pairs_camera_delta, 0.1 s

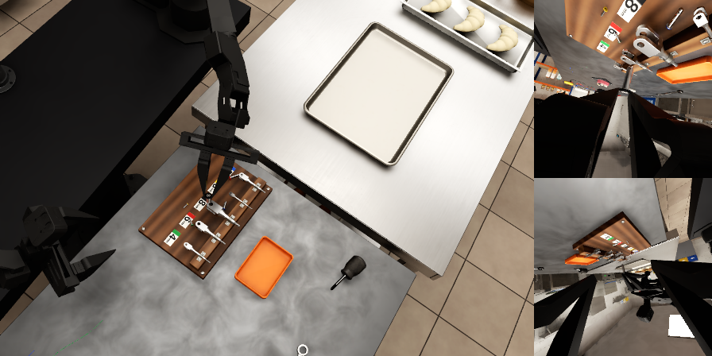R -292 102 777, 63 -16 76, -54 -79 28, 66. L -112 28 854, -26 96 15, 97 25 6, 12. Camera 909, 13 -42 -90

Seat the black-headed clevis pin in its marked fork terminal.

R: position x=+0 y=+0 z=+0 | L: position x=+3 y=+2 z=+9 rotation rx=+0.2 ry=-0.1 rz=+0.2 grip=-3
